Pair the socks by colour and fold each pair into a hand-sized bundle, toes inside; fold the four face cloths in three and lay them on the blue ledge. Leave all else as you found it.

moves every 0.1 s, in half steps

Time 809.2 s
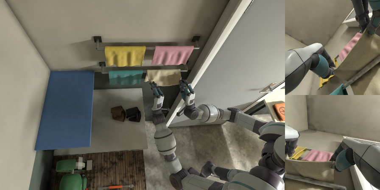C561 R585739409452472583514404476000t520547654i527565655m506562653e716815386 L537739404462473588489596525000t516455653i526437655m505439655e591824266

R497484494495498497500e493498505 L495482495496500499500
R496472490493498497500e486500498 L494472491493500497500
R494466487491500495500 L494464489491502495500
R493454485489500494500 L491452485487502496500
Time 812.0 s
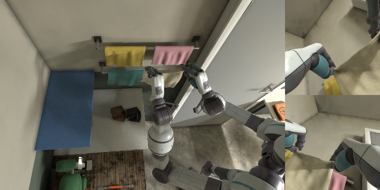C561 R572682394447526581486403522000t520547654i527565655m506562653e661779397 L525681389468526591509597475000t516456653i526437655m505439655e556790276

hold
hold
hold
hold
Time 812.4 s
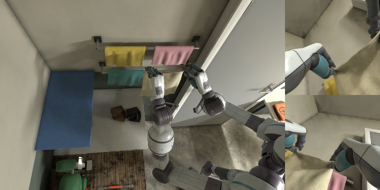C561 R572682394447526581486403522000t520547654i527565655m506562653e661779397 L525681389468526591509597475000t516456653i526437655m505439655e556790276

hold
hold
hold
hold
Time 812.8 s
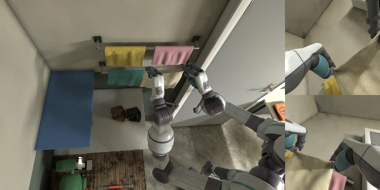C561 R572682394447526581486403522000t520547654i527565655m506562653e661779397 L525681389468526591509597475000t516456653i526437655m505439655e556790276

hold
hold
hold
hold
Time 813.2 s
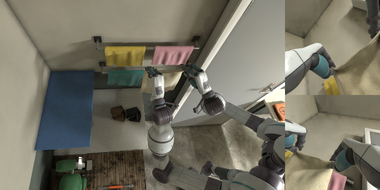C561 R572682394447526581486403522000t520547654i527565655m506562653e661779397 L525681389468526591509597475000t516456653i526437655m505439655e556790276

hold
hold
hold
hold
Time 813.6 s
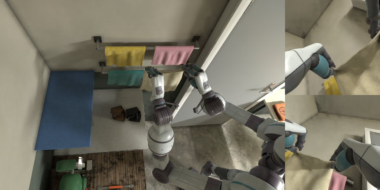C561 R572682394447526581486403522000t520547654i527565655m506562653e661779397 L525681389468526591509597475000t516456653i526437655m505439655e556790276

hold
hold
hold
hold
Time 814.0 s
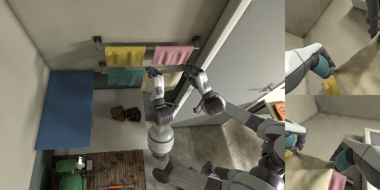C561 R572682394447526581486403522000t520547654i527565655m506562653e661779397 L525681389468526591509597475000t516456653i526437655m505439655e556790276

hold
hold
hold
hold
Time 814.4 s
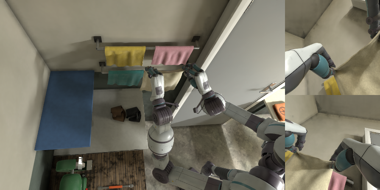C561 R572682394447526581486403522000t520547654i527565655m506562653e661779397 L525681389468526591509597475000t516456653i526437655m505439655e556790276

hold
hold
hold
hold
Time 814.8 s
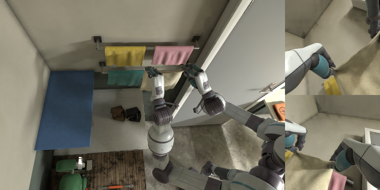C561 R572682394447526581486403522000t520547654i527565655m506562653e661779397 L525681389468526591509597475000t516456653i526437655m505439655e556790276

hold
hold
hold
hold
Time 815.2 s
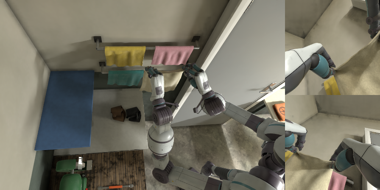C561 R572682394447526581486403522000t520547654i527565655m506562653e661779397 L525681389468526591509597475000t516456653i526437655m505439655e556790276

hold
hold
hold
hold
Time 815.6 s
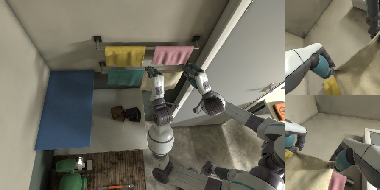C561 R572682394447526581486403522000t520547654i527565655m506562653e661779397 L525681389468526591509597475000t516456653i526437655m505439655e556790276

hold
hold
hold
hold
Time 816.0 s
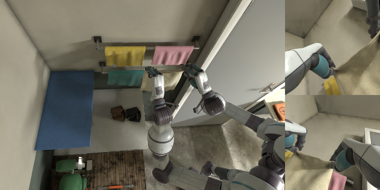C561 R572682394447526581486403522000t520547654i527565655m506562653e661779397 L525681389468526591509597475000t516456653i526437655m505439655e556790276

hold
hold
hold
hold
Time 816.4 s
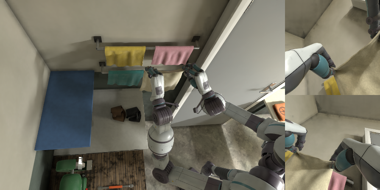C561 R572682394447526581486403522000t520547654i527565655m506562653e661779397 L525681389468526591509597475000t516456653i526437655m505439655e556790276

hold
hold
hold
hold
hold
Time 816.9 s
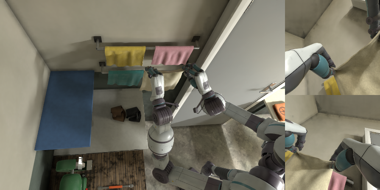C561 R572682394447526581486403522000t520547654i527565655m506562653e661779397 L525681389468526591509597475000t516456653i526437655m505439655e556790276

hold
hold
hold
hold
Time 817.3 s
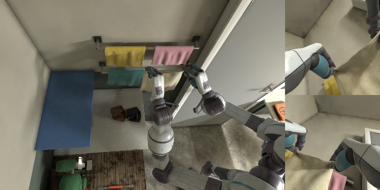C561 R572682394447526581486403522000t520547654i527565655m506562653e661779397 L525681389468526591509597475000t516456653i526437655m505439655e556790276

hold
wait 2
Le474484466
Le451466435
Le442454422
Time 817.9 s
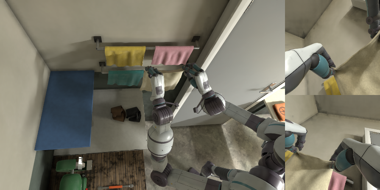C561 R572682394447526581486403522000t520547654i527565655m506562653e661779397 L525681390468526591509597475000t516456653i526437655m505439655e551787270

Le447452426
Le452448429
Le455444435
Le459442438
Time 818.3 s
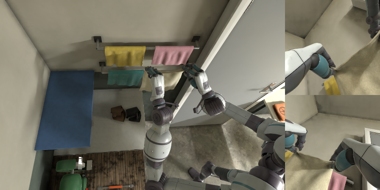C561 R572682394447526581486403522000t520547654i527565655m506562653e661779397 L525681389468526591509597476000t516456653i526437655m505439655e541776256

Le464442441
Le466440445
Le471440448
R500500500 Le474440454
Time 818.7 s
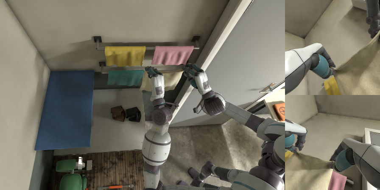C561 R572682394447526581486403522000t520547654i527565655m506562653e661779397 L525681389468526591509597476000t516456653i526437655m505439655e535765245

Le477438457
Le479438459
Le481438461
Le484438464
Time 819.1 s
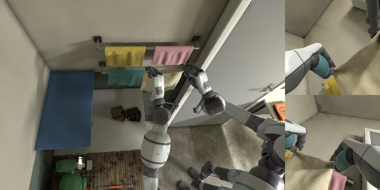C561 R572682394447526581486403522000t520547654i527565655m506562653e660779398 L525681390468526591509597476000t516456653i526437655m505439655e530752236

Le486438466
Le489438469
Le492454477
L498500500
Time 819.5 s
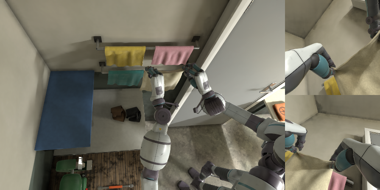C561 R572682394447526581486403522000t520547654i527565655m506562653e660779398 L525681389468525591508597476000t516456653i526437655m505439655e528741230

hold
hold
hold
hold
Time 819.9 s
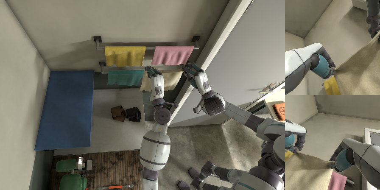C561 R572682394447526581486403522000t520547654i527565655m506562653e660779398 L524681390468526591509597476000t516456653i526437655m505439655e528741230

Re501506494
Re489524473
Re478540455
Re472548444
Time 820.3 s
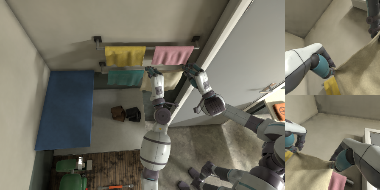C561 R572682394447526581486404522000t520547654i527565655m506562653e658783392 L525681390468526591509597475000t516456653i526437655m505439655e528741230

R498500500e472544442
Re481530457
hold
hold
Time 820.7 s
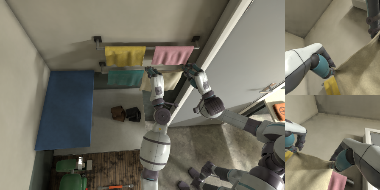C561 R572682394447526581486403522000t520547654i527565655m506562653e654789384 L524681389468526591509597476000t516456653i526437655m505439655e528741230

hold
hold
hold
hold
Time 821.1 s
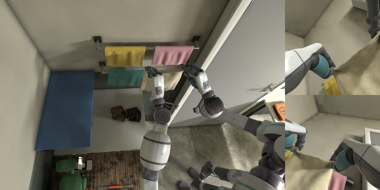C561 R572682394447526581486403522000t520547654i527565655m506562653e654789384 L525681390468526591509597476000t516456653i526437655m505439655e528741230

hold
hold
hold
hold
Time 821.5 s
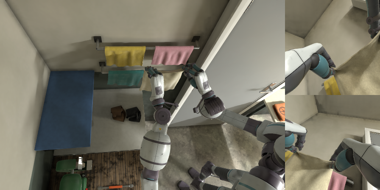C561 R572682394447526581486403522000t520547654i527565655m506562653e654789384 L525681390468526591509597476000t516456653i526437655m505439655e528741230

hold
hold
hold
hold
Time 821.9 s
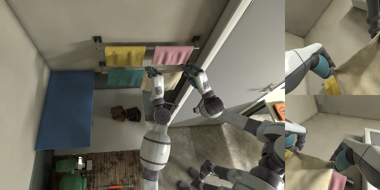C561 R572682394447526581486403522000t520547654i527565655m506562653e654789384 L525681390468526591509597476000t516456653i526437655m505439655e528741230

hold
hold
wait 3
B504502501
B512506502
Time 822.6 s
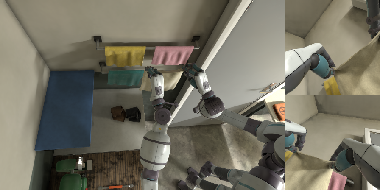C561 R572682394447526581486403522000t520547654i527565655m506562653e653789384 L525681390468526591509597476000t517456653i526437655m505439655e528741230

B522511505
B532516507
B540521509
B548525510
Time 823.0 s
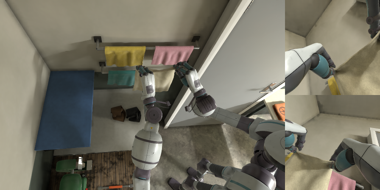C561 R557682396446526580486403521000t520547654i527565655m506562653e638789388 L509680391466526591509597476000t517456653i526437655m505439655e515741231

B553528511
B557530512
B560531513
B561532513
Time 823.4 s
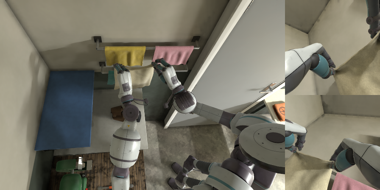C561 R526682399443526578485403521000t520547654i527565655m506562653e608789393 L479680392463526589510597476000t516456653i526437655m505439655e491741233

B560531513
B557530512
L504498497 B553528511
B547525510
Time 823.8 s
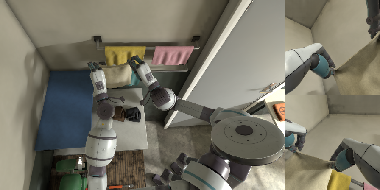C561 R494682401440526576484403520000t520547654i527565655m506562653e577789398 L447681392460526588511597476000t516456653i526437655m505439655e466741234

B540520509
R508498499 B532516507
B523512505
B513507502
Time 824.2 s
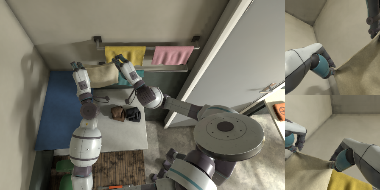C561 R476683402439526575483403520000t520547654i527565655m506562653e559789401 L429681392459526587511597477000t516456653i526437655m505439655e451741233

hold
hold
hold
hold
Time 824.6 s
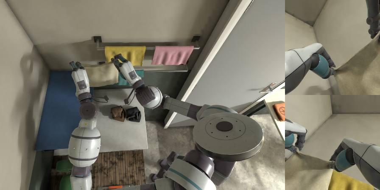C561 R476682401439526575484403520000t520547654i527565655m506562653e558789401 L430680392458526587511597477000t516456653i526437655m505439655e450741234

hold
hold
hold
hold
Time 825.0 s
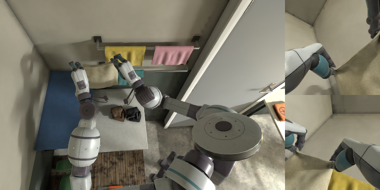C561 R475682402439526575483403520000t520547654i527565655m506562653e558789401 L428681392458526587511597477000t516456653i526437655m505439655e450741234

hold
hold
hold
hold
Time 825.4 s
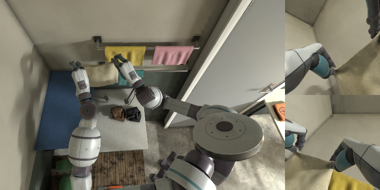C561 R476682401439526575484403520000t520547654i527565655m506562653e558789401 L429681392458526587511597477000t516456653i526437655m505439655e450741234

hold
hold
hold
hold
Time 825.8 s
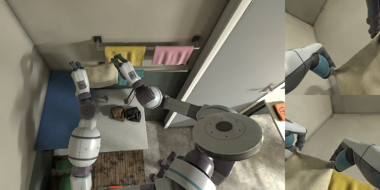C561 R476682401439526575484403520000t520547654i527565655m506562653e558789401 L429681392458526587511597477000t516456653i526437655m505439655e450741234

hold
hold
hold
hold
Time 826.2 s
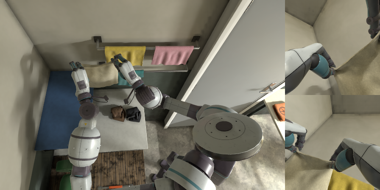C561 R475682401439526575484403520000t520547654i527565655m506562653e558789401 L429681392458526587511597477000t516456653i526437655m505439655e450741234

hold
hold
hold
hold
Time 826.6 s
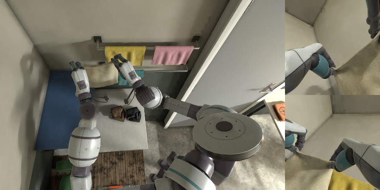C561 R476682401439526575484403520000t520547654i527565655m506562653e558789401 L429681392458526587511597477000t516456653i526437655m505439655e450741234

hold
hold
hold
hold
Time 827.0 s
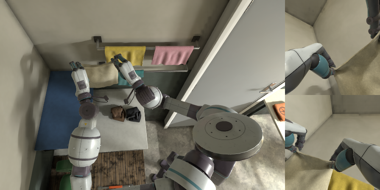C561 R476682401439526575484403520000t520547654i527565655m506562653e558789401 L429681392458526587511597477000t516456653i526437655m505439655e450741234

hold
hold
hold
hold
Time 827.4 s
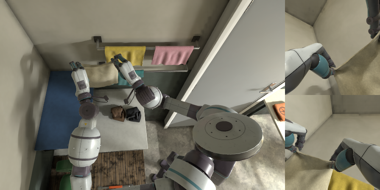C561 R476682401439526575484403520000t520547654i527565655m506562653e558789401 L429681392458526587511597477000t516456653i526437655m505439655e450741234

hold
hold
R492500499e499492508 L492500501
R482500499e501480518 L480500501500502500500
R470500501500502500500e501468530 L468500505500504500500
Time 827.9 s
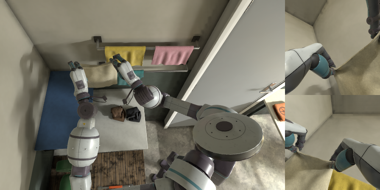C561 R473682401439526575484403520000t520547654i527565655m506562653e558788403 L426681392459526587511597477000t516456653i526437655m505439655e450741234

R460498503e500458536 L459500507500504500500
R450502506500502500500e498454539 L451504510500504500500
R446500507500502500500e496450535 L443502512500506500500
R445502509500502500500e495450533 L441502514500506500500
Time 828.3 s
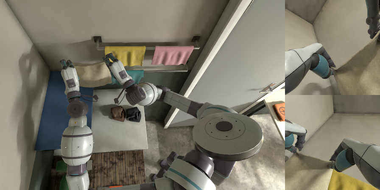C561 R463682403441525576484403520000t520547654i527565655m506562653e558778410 L416681394462526589510597476000t516456653i526437655m505439655e450740236

R445500509500502500500e495448531 L443500514500506500500
R445504513e494452527 L446506517500506500500
R448502515500502500500e492464513 L446502519
R450504518e488480498 L447506523500504500500
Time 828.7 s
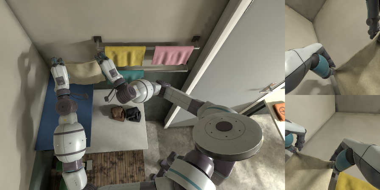C561 R451683406442525578485403520000t520547654i527565655m506562653e556769415 L404682398466526590509597476000t516456653i526437655m505439655e449738240

R450502516500502500500e484488490 L449504523500506500500
R452506518e484490490 L449508523500506498500
R452506518500502500500e484490490 L451504522502504500500
R455504520 L454504526500504500500
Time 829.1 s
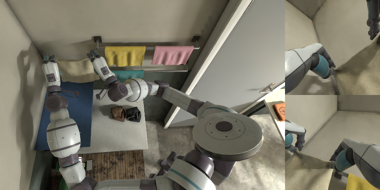C561 R441684410444526579485403521000t520547654i527565655m506562653e553766413 L394683403470526592508597476000t517456653i526437655m505439655e448737248

R457504521500502500500 L456506528500506500500
R460506525500502500500 L456504530
R460510527 L457510532500504500500
R458510529500502500500e492488499 L459512533500504500500
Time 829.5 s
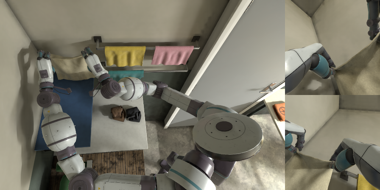C561 R433686414445526579485403521000t520547654i527565655m506562653e550765411 L386684409473526593507597475000t517456653i526437655m505439655e448734257

R461510533 L459510535500504500500
R462514537 L460512539500504500500
R464514538500500500500 L462512541
R470512537500502500500 L468514540500502500500
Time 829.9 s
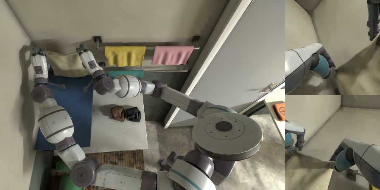C561 R424689423447526580486403522000t520547654i527565655m506562653e548763410 L377687418476526594506597475000t517456653i526437655m505439655e449732270

R475512531 L475512533500502500500
R479508522e500490502 L482508523500502500500
R486506514 L487506516
R495500507
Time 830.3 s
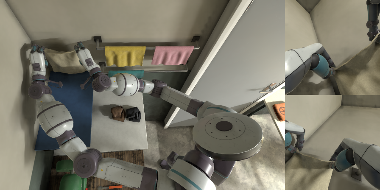C561 R420690427447526581486403522000t520547654i527565655m506562653e548761410 L373689423478525594506597475000t517456653i526437655m505439655e451729280

R499504504500500500500
R500500500 L500500500
hold
hold
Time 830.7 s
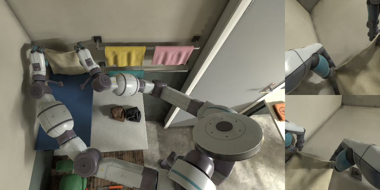C561 R420690428447526581486403522000t520547654i527565655m506562653e548761410 L373689423478526594506597475000t517456653i526437655m505439655e451729280

hold
hold
hold
hold
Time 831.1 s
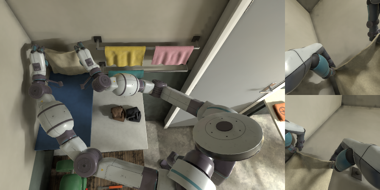C561 R420690428447526581486403522000t520547654i527565655m506562653e548761410 L373689423478526594506597475000t517456653i526437655m505439655e451729280

hold
hold
hold
hold
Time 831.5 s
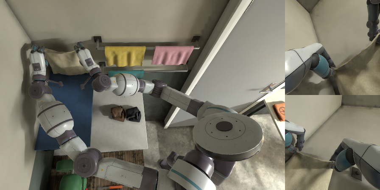C561 R420690428447526581486403522000t520547654i527565655m506562653e548761410 L373689423478526594506597475000t517456653i526437655m505439655e451729280

hold
hold
hold
hold
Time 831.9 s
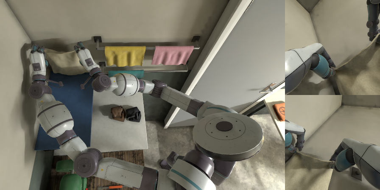C561 R420690428447526581486403522000t520547654i527565655m506562653e548761410 L373689423478526594506597475000t517456653i526437655m505439655e451729280

hold
hold
hold
hold
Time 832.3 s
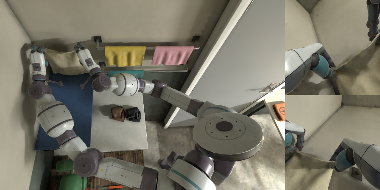C561 R420690428447526581486403522000t520547654i527565655m506562653e548761410 L373689423478526594506597475000t517456653i526437655m505439655e451729280

R500504502 L498504502
R501510504 L499510504498500498500
R499518504498500498500 L499518504
R498520502495500497500 L500518500496500499500
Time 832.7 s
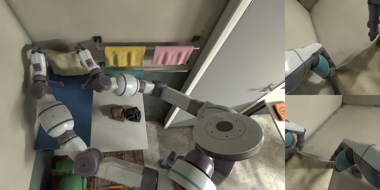C561 R420693428447527580485404523000t520547654i527565655m506562653e548762410 L373691424478527594506596474000t517456653i526437655m505439655e451730281

R501520494 L501520492
R503518481496500499500 L501518482496500499500
R501518471495500497500 L504520473494502499500
R502516465495500497500 L502516465494502499500
